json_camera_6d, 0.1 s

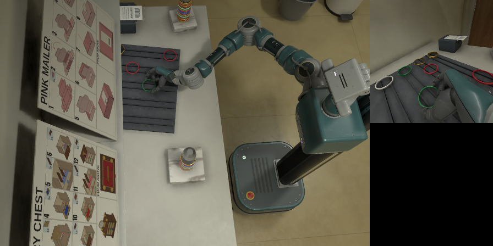R -152 -167 1659, -67 53 52, -44 -85 29, 37, tips 15 11 125, 15 82 126, 6 43 72, -10 40 64, -21 39 58. Base. Camera 1514, 8 -36 -93
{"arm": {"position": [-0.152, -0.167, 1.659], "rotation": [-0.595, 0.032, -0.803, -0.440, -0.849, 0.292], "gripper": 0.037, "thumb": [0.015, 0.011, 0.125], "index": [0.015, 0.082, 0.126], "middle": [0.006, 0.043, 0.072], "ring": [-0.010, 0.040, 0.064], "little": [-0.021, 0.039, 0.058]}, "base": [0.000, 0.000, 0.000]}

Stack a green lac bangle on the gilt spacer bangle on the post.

{"arm": {"position": [-0.152, -0.167, 1.659], "rotation": [-0.595, 0.032, -0.803, -0.440, -0.849, 0.292], "gripper": 0.021, "thumb": [0.016, 0.016, 0.124], "index": [0.016, 0.077, 0.125], "middle": [0.006, 0.043, 0.069], "ring": [-0.010, 0.040, 0.061], "little": [-0.021, 0.039, 0.056]}, "base": [0.000, 0.000, 0.000]}
